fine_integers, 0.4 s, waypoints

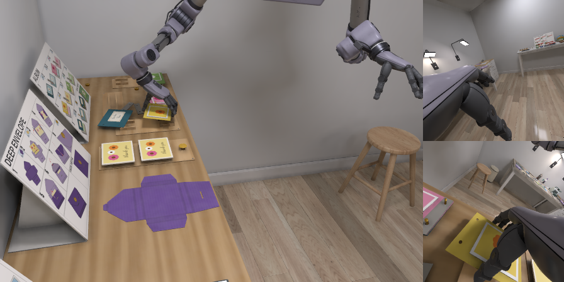R 261 -432 52, 2 -8 -100, -40 91 -8, 96, tips 17 -15 122, 26 102 124, 5 102 124, -16 102 121, -42 110 98. L 330 401 300, 45 18 -87, -30 -89 -34, 96, tips 15 12 123, 26 -105 124, 5 -106 125, -16 -106 122, -40 -102 103. Base. Camera 1531 262 752, -81 -30 -50, -36 93 3
26071,-43214,5229,6379,-30731,1302,9600,1680,-1503,12196,2563,10232,12413,500,10203,12351,-1570,10164,12119,-4155,11020,9761,32967,40106,30005,-27505,5454,-6115,9600,1503,1198,12309,2592,-10542,12444,500,-10619,12530,-1612,-10636,12167,-3972,-10203,10318,0,0,0

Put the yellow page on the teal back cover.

27880,-43729,7090,-755,-33078,2789,8748,1672,-632,12445,2576,9947,12468,500,9907,12444,-1580,9868,12181,-4129,11046,9780,32939,40092,30001,-27499,5446,-6106,9600,1500,1195,12310,2592,-10540,12445,500,-10616,12531,-1612,-10635,12167,-3972,-10201,10319,-3,-2,2
